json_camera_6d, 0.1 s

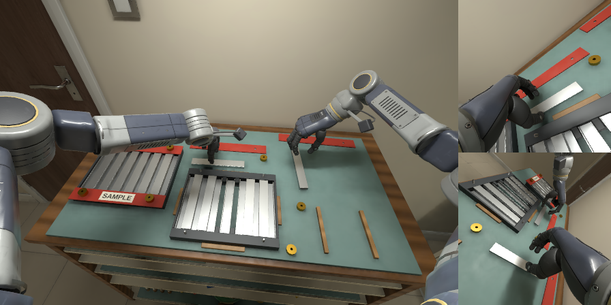R 232 -8 694, 0 69 72, -100 -2 2, 28, tips 15 25 124, 24 68 126, 7 68 125, -9 40 66, -21 39 60. L -53 6 733, 0 70 72, -8 71 -70, 37, tips 15 -21 124, 24 -72 126, 6 -72 126, -10 -40 65, -21 -39 60. Base. Camera 1455, 0 -69 -72
{"right": {"position": [0.232, -0.008, 0.694], "rotation": [-0.033, 0.723, -0.690, -0.999, -0.023, 0.024], "gripper": 0.028, "thumb": [0.015, 0.025, 0.124], "index": [0.024, 0.068, 0.126], "middle": [0.007, 0.068, 0.125], "ring": [-0.009, 0.040, 0.066], "little": [-0.021, 0.039, 0.060]}, "left": {"position": [-0.053, 0.006, 0.733], "rotation": [0.997, 0.057, -0.049, -0.075, 0.715, -0.695], "gripper": 0.037, "thumb": [0.015, -0.021, 0.124], "index": [0.024, -0.072, 0.126], "middle": [0.006, -0.072, 0.126], "ring": [-0.010, -0.040, 0.065], "little": [-0.021, -0.039, 0.060]}, "base": [0.000, 0.000, 0.000]}

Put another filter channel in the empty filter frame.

{"right": {"position": [0.232, -0.008, 0.694], "rotation": [-0.034, 0.723, -0.690, -0.999, -0.023, 0.025], "gripper": 0.028, "thumb": [0.015, 0.026, 0.124], "index": [0.024, 0.068, 0.126], "middle": [0.007, 0.067, 0.125], "ring": [-0.009, 0.040, 0.066], "little": [-0.021, 0.039, 0.060]}, "left": {"position": [-0.060, 0.012, 0.742], "rotation": [0.997, 0.057, -0.049, -0.075, 0.715, -0.695], "gripper": 0.037, "thumb": [0.015, -0.021, 0.124], "index": [0.024, -0.073, 0.126], "middle": [0.006, -0.072, 0.126], "ring": [-0.010, -0.040, 0.065], "little": [-0.021, -0.039, 0.059]}, "base": [0.000, 0.000, 0.000]}
